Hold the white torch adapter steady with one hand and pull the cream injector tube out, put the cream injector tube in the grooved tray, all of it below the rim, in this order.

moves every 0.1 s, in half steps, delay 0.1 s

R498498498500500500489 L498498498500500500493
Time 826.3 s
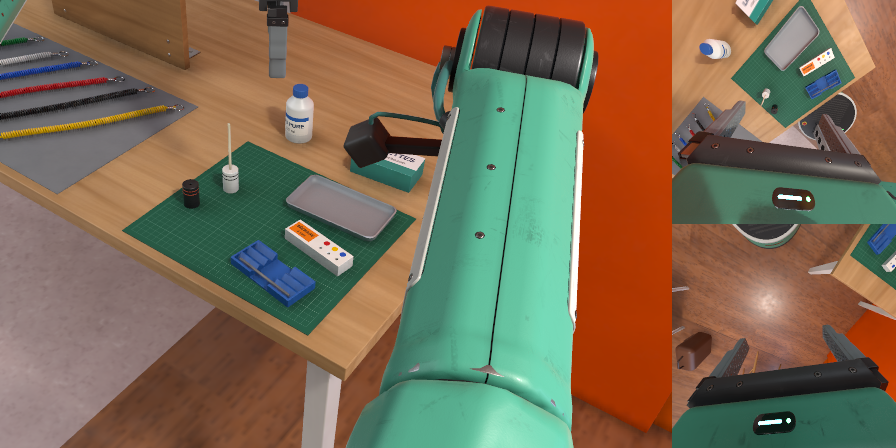C541 R536613356499600500493500600110e508569268 L492620476501600500508500400110e407593503

R491504507504504503500 L496504499498496502500
R481512522507510507489 L492512503495488503490
R468520540513518512500 L487522508493482507500
R458526555518524517489 L484530514488476511492
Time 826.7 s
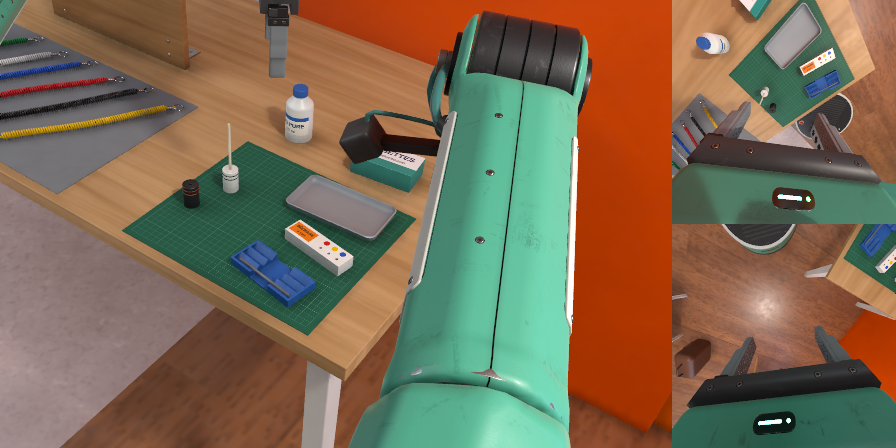C541 R533615361495600505500495600088e509572269 L491623477498600497515497401095e406595503

R451530562520526519500 L481534518488474511500
R451532564520526519489 L479534517488472511493
R449532566520526519500 L479534517488472511500
R446532567522526519489e510536516 L479534519488474511492
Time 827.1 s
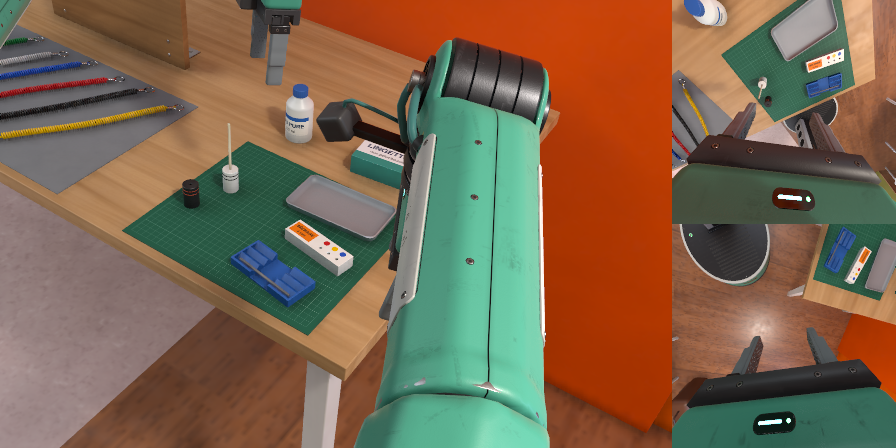C541 R522622375483596521521483596066e511579273 L487631482492599486536490407080e403601503

R446532569522526519500 L479534519488474511500
R448530568520526519489e504524513 L479534519488472511493e484516500
R448530568520526519500e509542523 L481534522488472511500
R448530568520526519489e509550523 L481536524488472513492
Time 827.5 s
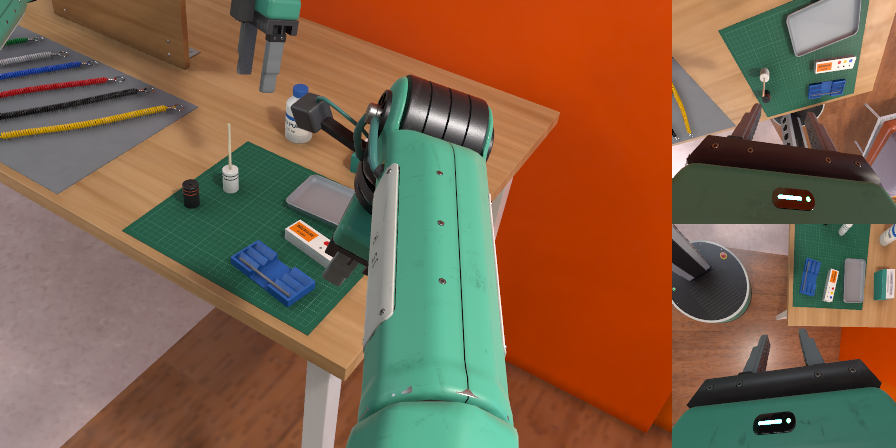C541 R513629388477590536540475588044e512584275 L484638486488597477552486416065e400605503

R448532570522526519500e507548523 L481534522486472510500e484512500
R450530570522528519489 L481532522488472511493e484504500
R448530568520526519500 L481532520488472511500
R451528566520526519500 L483532520488474511500
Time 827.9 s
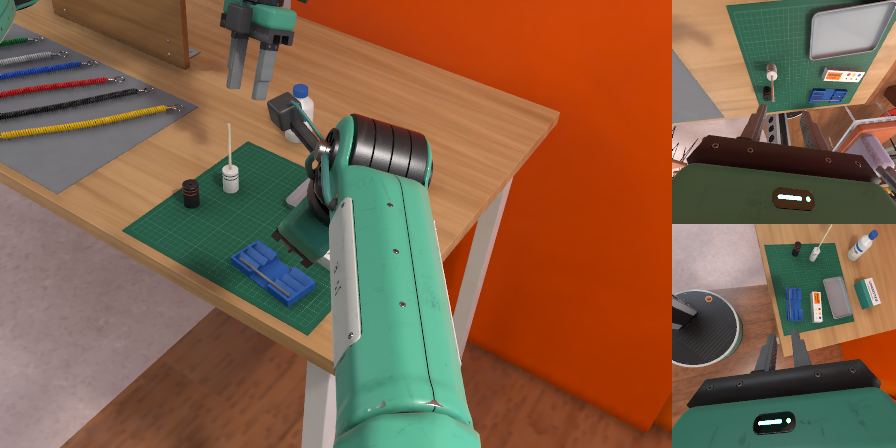C541 R500637406473579556563471572022e514595282 L480647491486592463572483432050e395609503

R453528566520526519500 L483534518488474511500
R457528563522528517500 L484532516488472511500
R457530563522528517500 L484532516488472511500
R462526559520528517500 L486532514488474511500
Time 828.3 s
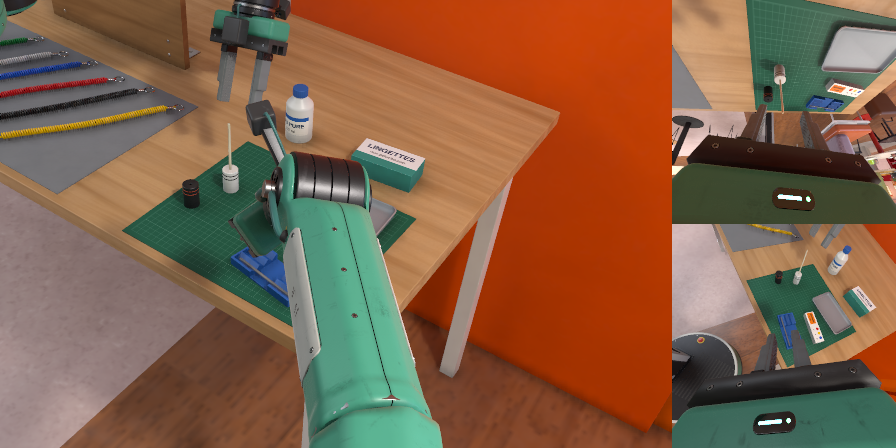C541 R492642418475567570578471556022e514600286 L477653495488587453584484448050e393610502

R464526558520526519500 L486532512488474511500
R468526556520526519500 L486532510488472511500e494492501
R471526552520528517500 L489530507488472511500e496492499
R473524549520528517500 L489530505488472511500e496496499
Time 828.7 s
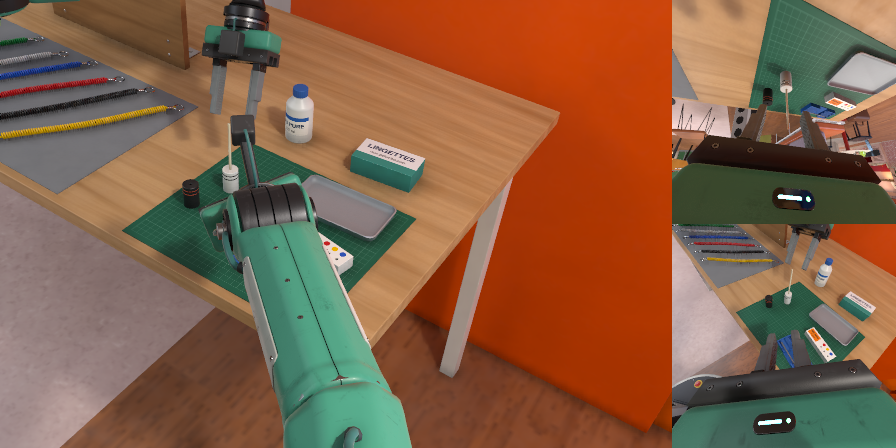C541 R483649433483552584592478532022e513604297 L474662498492581442594488470050e390611502

R478524545522526519500 L494530501489472509500e496498499
R484522544522528519500 L494532499488472511500
R491520539520528519500 L495530495488474511500
R493520535520528519500 L495530491488474511500
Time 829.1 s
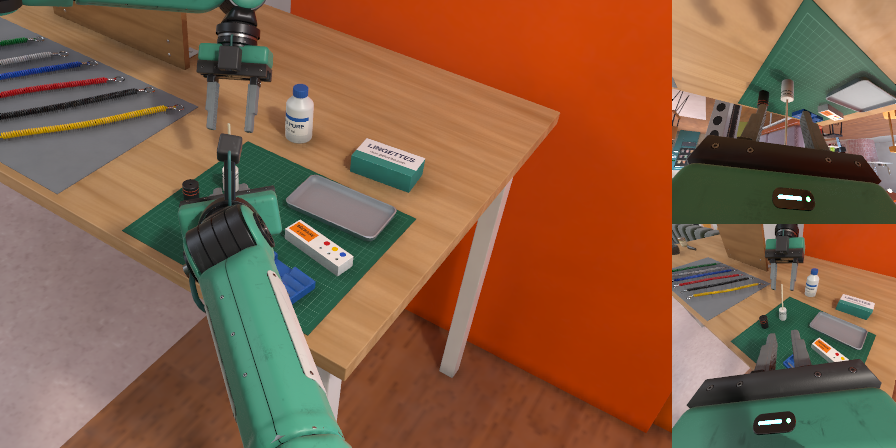C541 R479654442492539592598487514022e509628300 L474668499498575434599493488050e389611502

R496518528518526517500 L497526490489476509500
R500514518514522512500 L499520490491480507500
R501508510511514508500 L499512490495486505500
R501504506507508505500 L499506492497492504500
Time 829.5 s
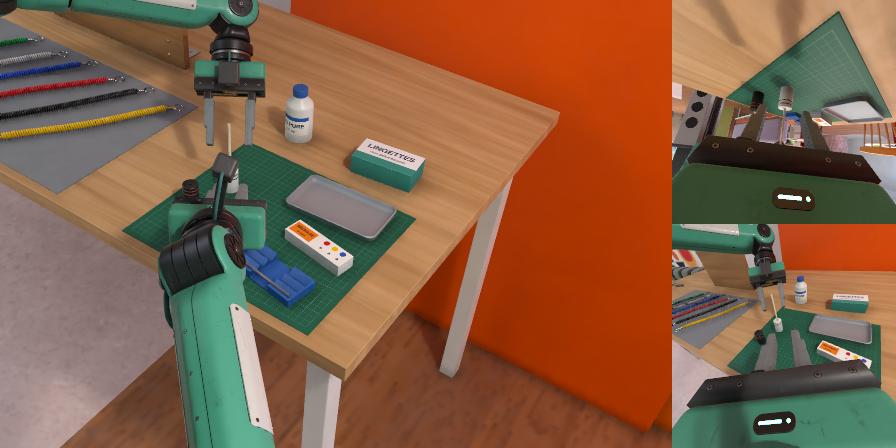C541 R479658448504527596600499496022e494659305 L473674497504570429600499505050e387611502

R500502502504506503500 L499502494498496502500
hold
hold
hold
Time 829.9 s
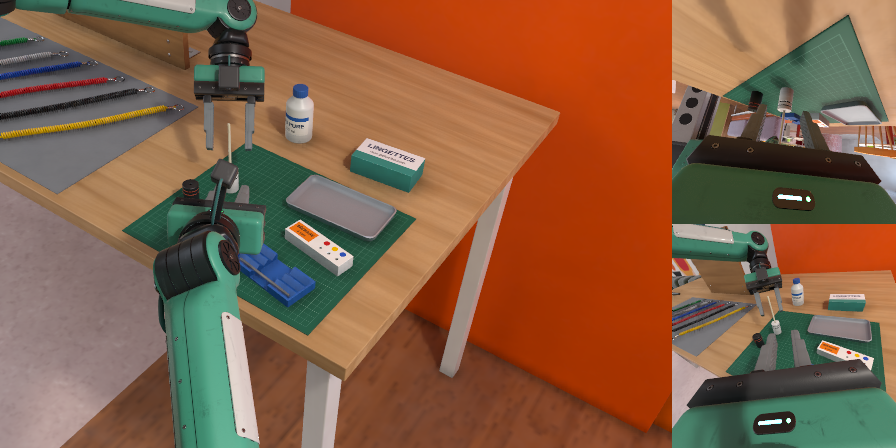C541 R479658448506526596600500493022e491662305 L474675496505569428600500507050e387611502

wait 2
L498496498
R496496497 L497494495
hold
R496496497
hold
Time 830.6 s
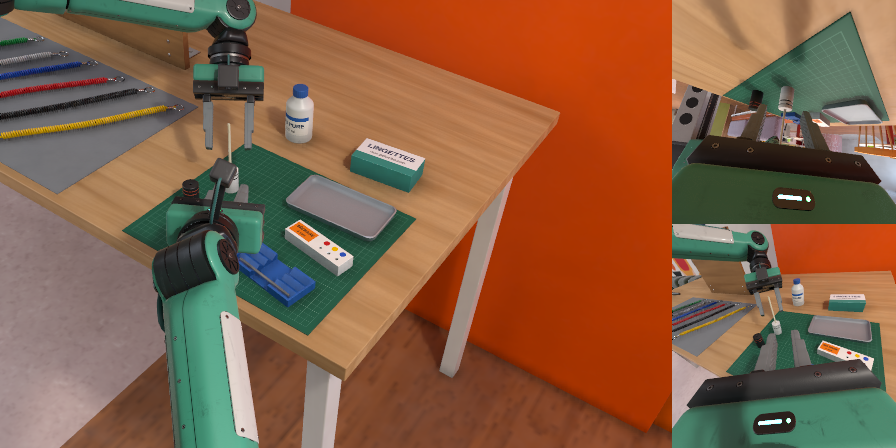C541 R478658448506526596600500493022e491662305 L473674496505569428600500507050e387611502

hold
L503516480
L505534462
L504538458502498500500
L503532464e512486504
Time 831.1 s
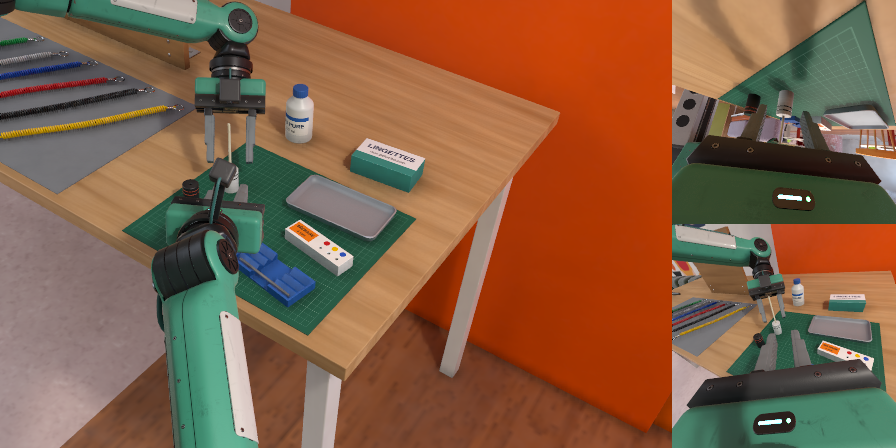C541 R479658448506526596600500493022e491662305 L475680490505570428600501507050e388610502

L502522474e514484504
L500512484e512490502
L499504492500500498500
hold
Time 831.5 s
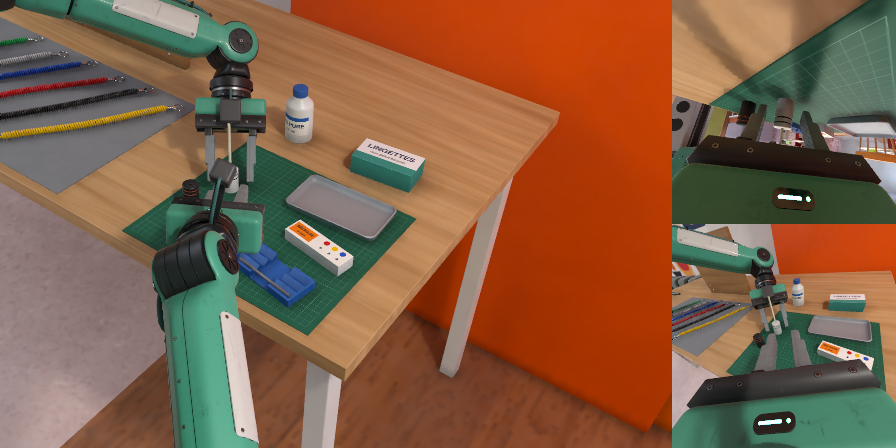C541 R479658448506526596600500493022e491662305 L475684487506570429600500508050e389608502

hold
L498496498500500500460
L498496498500500500460
L498496500500500500460
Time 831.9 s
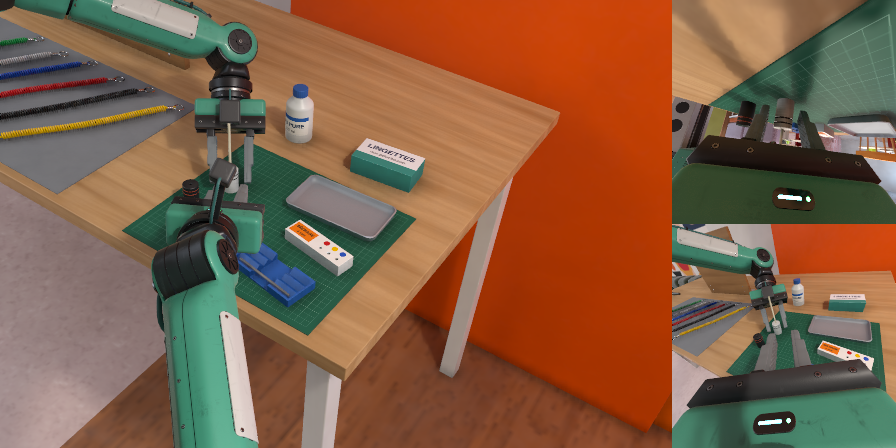C541 R479658448506526596600500493022e491662305 L475684487506570428600500508024e389608502

L498498500500500500476
hold
hold
L499494494
L499488490
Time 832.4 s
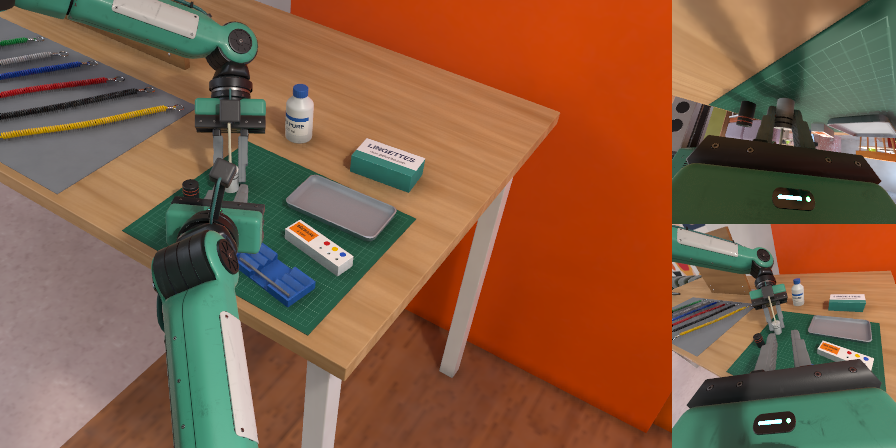C541 R479658448506526596600500493022e491662305 L475684487506570428600500508024e389608502

L503484478
L505482462
L508484441
L510488425
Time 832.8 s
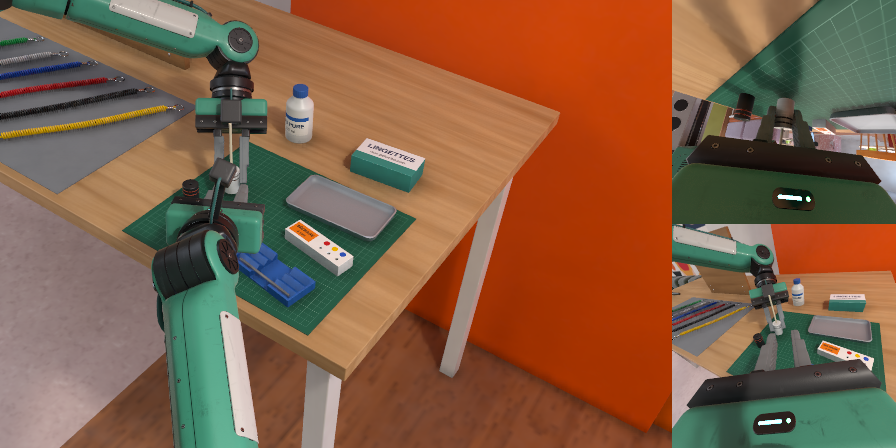C541 R478658448506526596600500493022e491662305 L476681481506570429600500508024e388608502

L511496417
L511504419
L509510433
L505512452
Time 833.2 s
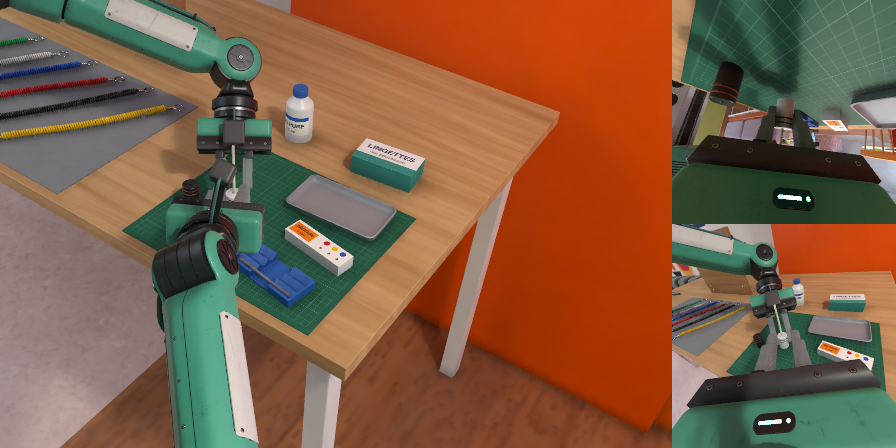C541 R479658448506526596600500493022e491662305 L479681464506570429600500508024e390607502

L502510472
L500508486
hold
hold
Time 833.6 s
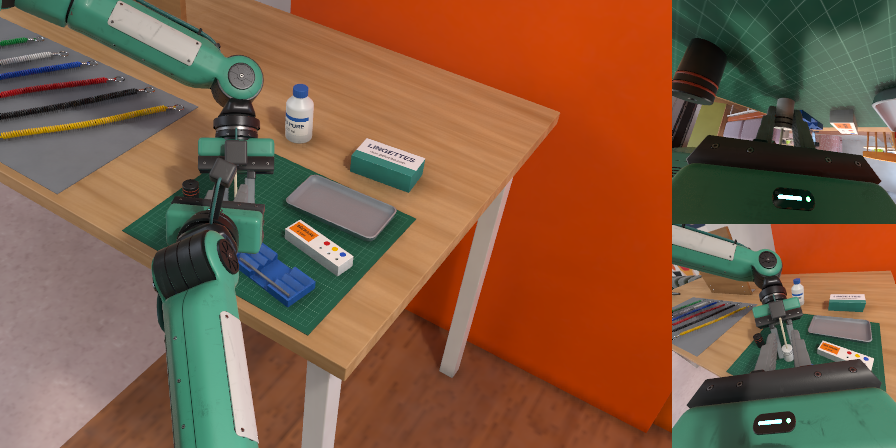C541 R478658448506526596600500493022e491662305 L480684459506569428600500508024e392607502

hold
R496508526
R497520554
R496522562e484492554
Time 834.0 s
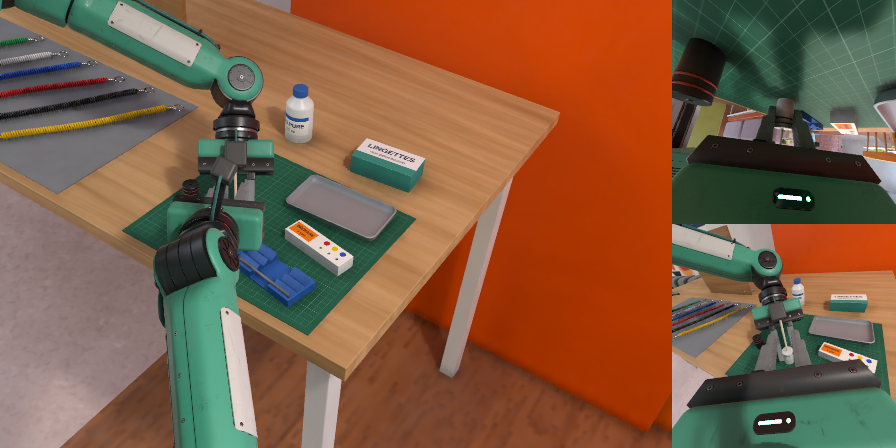C541 R478660454506526596600500494022e489662310 L480684459506570428600500508024e392607502

R497518550
R499510534
R499504520
hold
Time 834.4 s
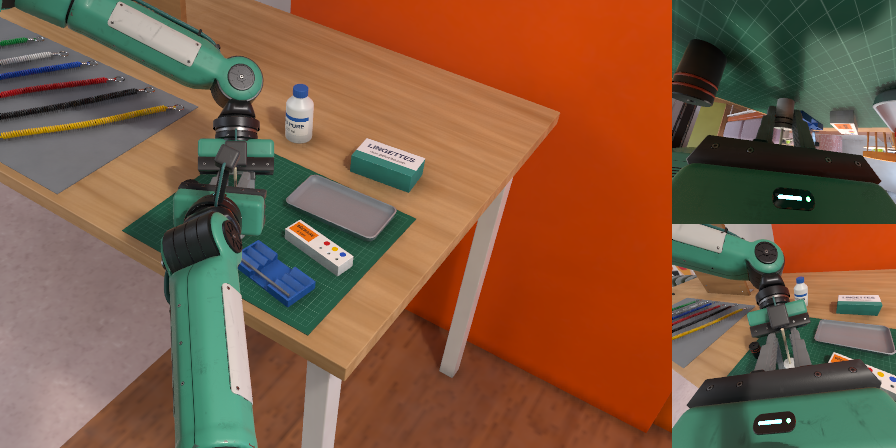C541 R478663462506526596600500493022e487661318 L480684459506570428600500508024e391607502

hold
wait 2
R498500498
R498500498500498500478
R500500498
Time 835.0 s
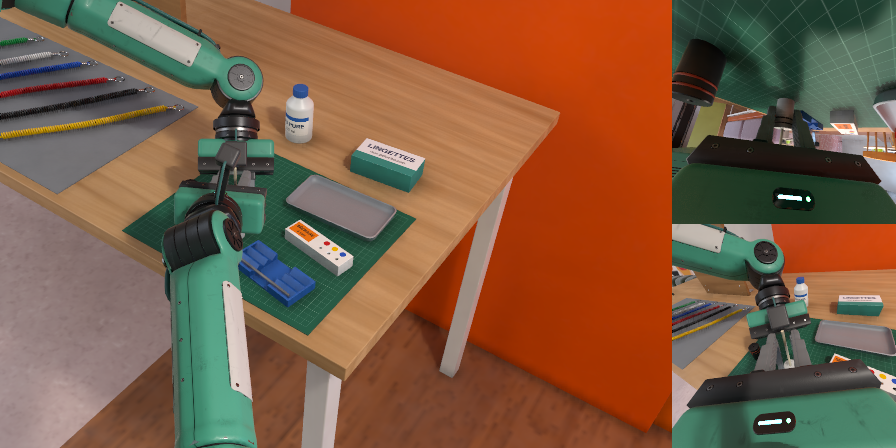C541 R478663463506526596600500494020e487661318 L480684459506570428600500508024e391607502

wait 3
R498498498
R498496498
R498494498
R498490498
